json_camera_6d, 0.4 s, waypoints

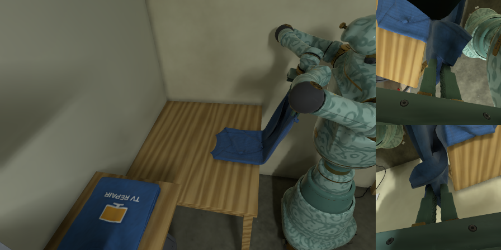R 527 -172 1176, -3 57 82, -96 -24 13, 8. L 482 -52 1046, -6 65 75, 97 23 -12, 8. Base. Camera 1042, -12 -76 -64
{"right": {"position": [0.527, -0.172, 1.176], "rotation": [-0.269, 0.785, -0.558, -0.963, -0.235, 0.133], "gripper": 0.008}, "left": {"position": [0.482, -0.052, 1.046], "rotation": [0.254, -0.720, 0.646, 0.965, 0.231, -0.122], "gripper": 0.008}, "base": [0.000, 0.000, 0.000]}

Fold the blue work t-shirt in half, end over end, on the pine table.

{"right": {"position": [0.527, -0.172, 1.175], "rotation": [-0.266, 0.786, -0.558, -0.964, -0.225, 0.143], "gripper": 0.007}, "left": {"position": [0.482, -0.052, 1.046], "rotation": [0.253, -0.720, 0.646, 0.966, 0.223, -0.130], "gripper": 0.007}, "base": [0.020, 0.000, 0.000]}
